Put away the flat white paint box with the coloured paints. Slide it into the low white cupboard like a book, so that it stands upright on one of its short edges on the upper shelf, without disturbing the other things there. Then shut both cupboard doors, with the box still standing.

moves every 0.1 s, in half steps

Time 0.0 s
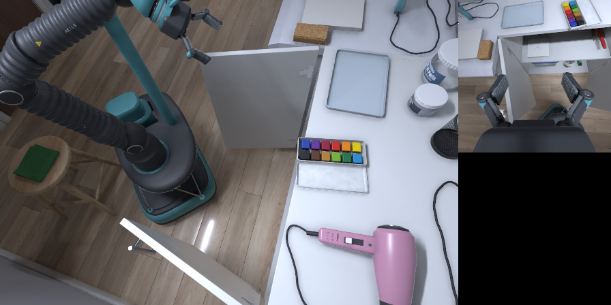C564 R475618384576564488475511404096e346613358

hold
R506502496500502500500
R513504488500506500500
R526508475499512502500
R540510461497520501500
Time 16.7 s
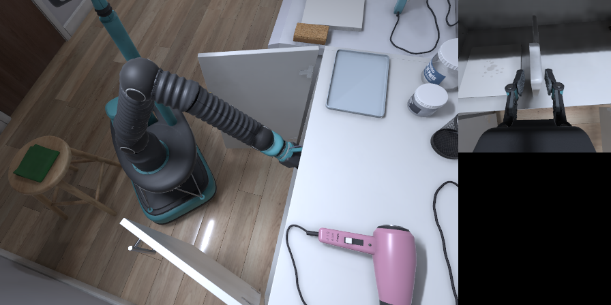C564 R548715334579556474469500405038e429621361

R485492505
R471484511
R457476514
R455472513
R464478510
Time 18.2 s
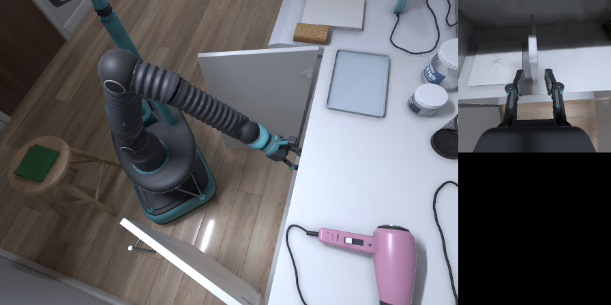C564 R537709337579556474469500405038e418615364

hold
R495492509498498499500
R489484519498496499500
R479470535497494501500
R471458549497494501500
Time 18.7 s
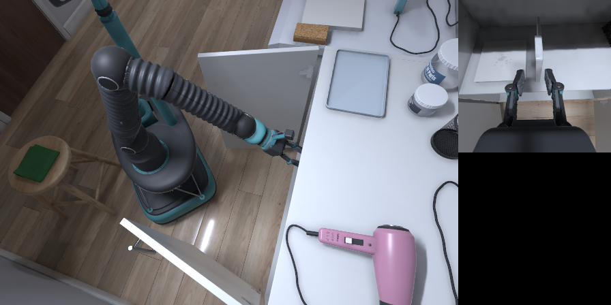C564 R534705343579556476472499404038e414614365

R461446567496492499500
R456440573494488498462
R453438576494486498500
R455438577496488499500
R455438577496488499500
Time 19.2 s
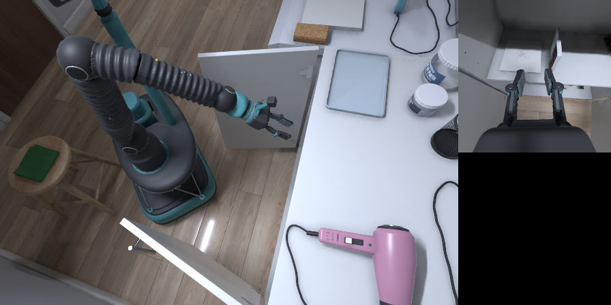C564 R524691360582553481480495402037e394608370

R453436576496486499500
R453436576496486499500
R453436576498486499500
R453436575498486499500
R453434575498484499500
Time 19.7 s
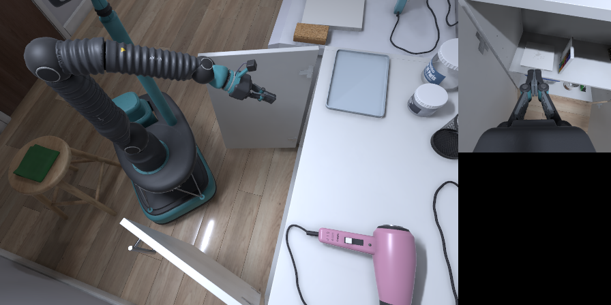C564 R510672382585552490493492401000e374607370

R453436575499484502500
R453436575499484502500
R453436575500482504500
R453438576502480505500
R450444579502478505500
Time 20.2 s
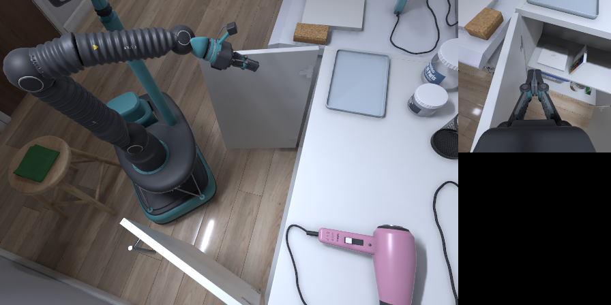C564 R497656402584554504509492401000e361608364

R450452584504476506500
R451470588506474507500
R452490591505474508500
R458516587504474512500
R464534581503476514500
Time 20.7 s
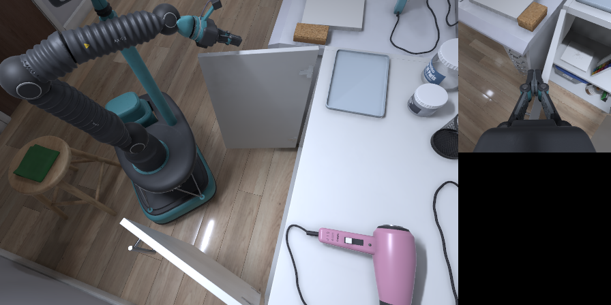C564 R485653425576560524531497405000e359609359

R473546567501482515500
R480550550499486515500
R488540532498490510500
R494526517500494506500
R497512508
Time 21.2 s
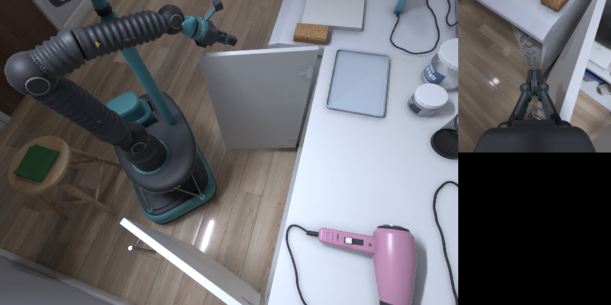C564 R481662434569566530540500408000e364608360

R499504502499500502500
hold
hold
hold
R499500491
R500500483
